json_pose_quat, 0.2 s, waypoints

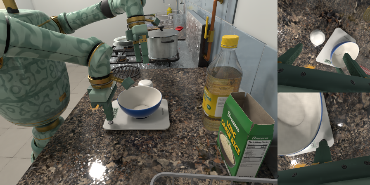R 473 -227 957, -1 0 -100, 0 -100 0, 0. L 564 -15 1069, 10 -26 -96, 36 -89 28, 110. Camera 654 -641 1299, -16 84 -51, 99 13 -9
{"right": {"position": [0.473, -0.227, 0.957], "rotation": [0.002, -1.000, 0.000, 0.003], "gripper": 0.000}, "left": {"position": [0.564, -0.015, 1.069], "rotation": [0.138, 0.972, 0.191, 0.026], "gripper": 0.110}}

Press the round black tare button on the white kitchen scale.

{"right": {"position": [0.472, -0.227, 0.938], "rotation": [0.000, -1.000, 0.000, 0.000]}, "left": {"position": [0.563, -0.015, 1.069], "rotation": [0.139, 0.970, 0.195, 0.029]}}
